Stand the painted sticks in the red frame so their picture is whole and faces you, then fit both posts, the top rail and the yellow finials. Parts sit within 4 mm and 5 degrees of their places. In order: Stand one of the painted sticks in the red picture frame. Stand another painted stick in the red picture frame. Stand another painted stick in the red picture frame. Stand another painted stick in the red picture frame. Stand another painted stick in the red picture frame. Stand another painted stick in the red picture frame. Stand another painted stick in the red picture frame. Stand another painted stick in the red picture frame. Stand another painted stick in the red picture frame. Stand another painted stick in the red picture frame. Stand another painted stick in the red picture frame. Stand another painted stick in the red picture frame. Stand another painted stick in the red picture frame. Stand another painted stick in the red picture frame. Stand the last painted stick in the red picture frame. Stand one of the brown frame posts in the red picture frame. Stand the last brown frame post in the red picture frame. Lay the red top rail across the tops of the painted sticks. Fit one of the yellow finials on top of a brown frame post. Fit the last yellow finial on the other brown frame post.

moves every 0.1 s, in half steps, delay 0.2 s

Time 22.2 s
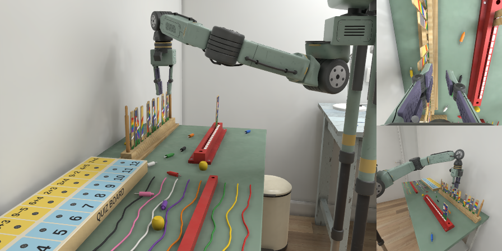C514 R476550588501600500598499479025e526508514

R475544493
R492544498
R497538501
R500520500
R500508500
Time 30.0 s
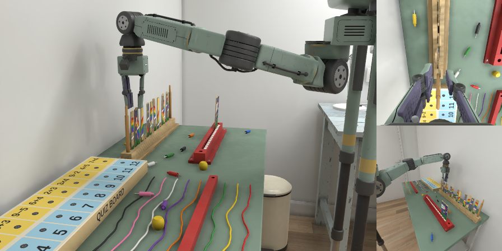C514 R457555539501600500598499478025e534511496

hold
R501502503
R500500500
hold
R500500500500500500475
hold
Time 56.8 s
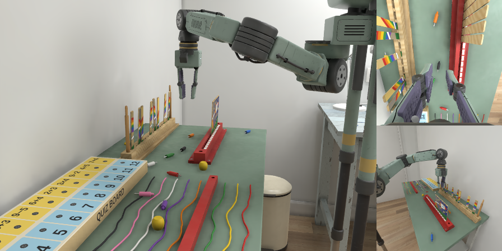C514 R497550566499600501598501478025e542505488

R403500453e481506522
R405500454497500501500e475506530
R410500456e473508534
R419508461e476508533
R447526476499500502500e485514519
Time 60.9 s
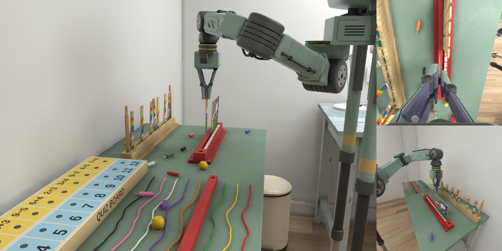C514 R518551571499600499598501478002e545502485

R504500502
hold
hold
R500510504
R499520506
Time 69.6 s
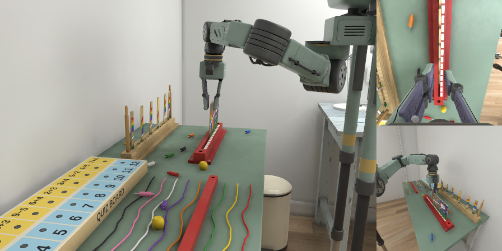C514 R520559567497600501598503479023e549505480

R473470545e468476545
R459490569e451478568
R449498587e442486583
R445500591501500498500e443492590
R445500591
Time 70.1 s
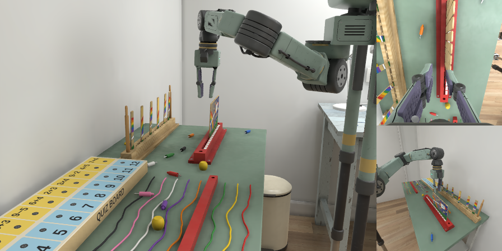C514 R515550576497600501598503479025e542500490

R444500593500500500500
R444500593500500500500
R444500593e465504600
R443500595e472504604
R444500593500500500500e478508605
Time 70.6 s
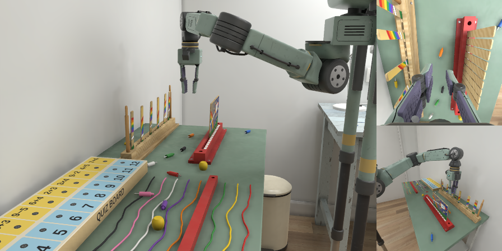C514 R500550601499600500598501479025e528500515

R444502593e483514609
R444502593e491516610
R448504584e499514607
R455508574e503518598
R468528549502500501500e501520564
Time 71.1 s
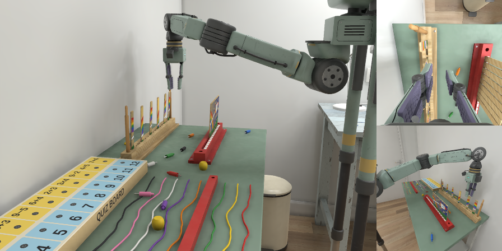C514 R485550626501600500598499479025e523503545

R484546526
R492548507
R497540503
R498522499
hold
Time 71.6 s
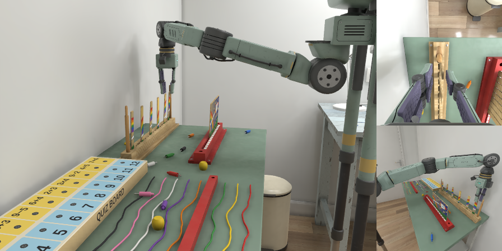C514 R478557638501600500598499479025e523508560

hold
hold
R500500500500500500475
hold
hold
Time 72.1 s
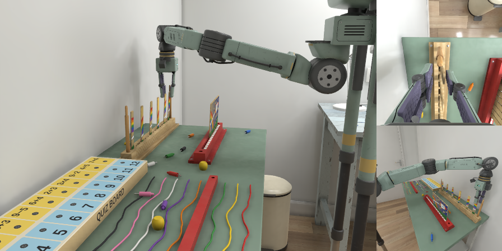C514 R478560638500600501598500479025e523510559

hold
hold
hold
hold
hold
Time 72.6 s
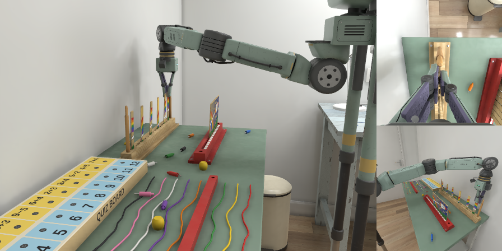C514 R478560638500600501598500479003e523510559

R500492500
R500478500
R503462499
R507450499
R521454488e505472485
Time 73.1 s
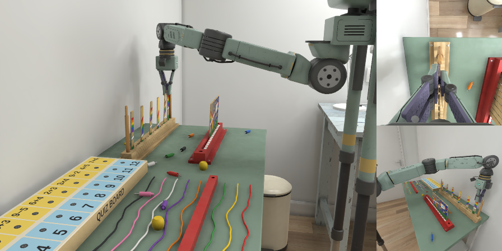C514 R478557638500600501598500479002e523509559

R541476473e499476453
R551492451e496482423
R548498425e499484403
R539500406e503488393
R534500401499500497500e511488395
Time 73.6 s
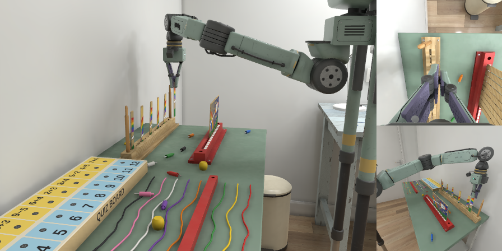C514 R487550630499600501598501479002e523503550

R532500398
R531500400
R531502400e527498402
R530502401e533500405
R532500398e540500404
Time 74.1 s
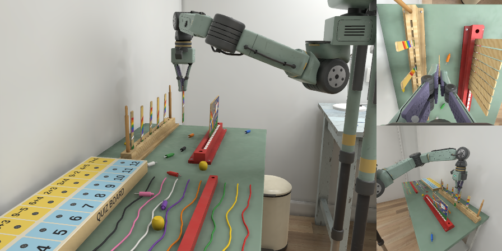C514 R496550603499600501598501479002e527500521

R532500398e544504408
R532502398e551506409
R532502402e555508415
R540502408e559510419
R552506425e559508430
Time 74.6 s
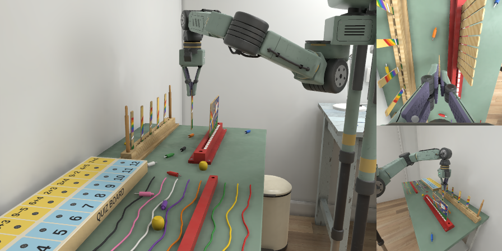C514 R505550576500600501598500479002e538501495

R556508446
R546506473
R529506489
hold
hold
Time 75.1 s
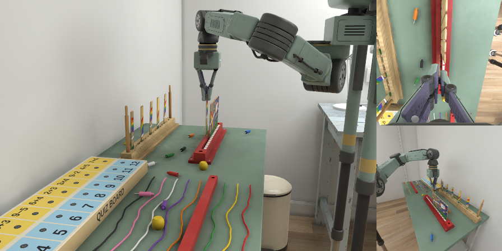C514 R517551561500600500598500479002e552503478

hold
R500510504
R499520506
R500530504501500503500
R502532501
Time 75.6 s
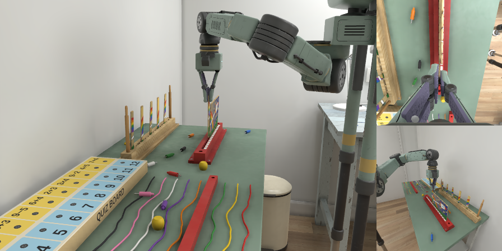C514 R518553561501600500598500479002e552503478

R505530498500500504500e507508490
R507522499502500505500
R505512498
hold
R500500500500500500500
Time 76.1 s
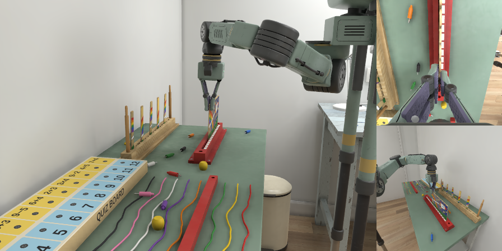C514 R519560561497600501598503479002e552506476

hold
R500500500500500500510
R500500500500500500509
hold
hold
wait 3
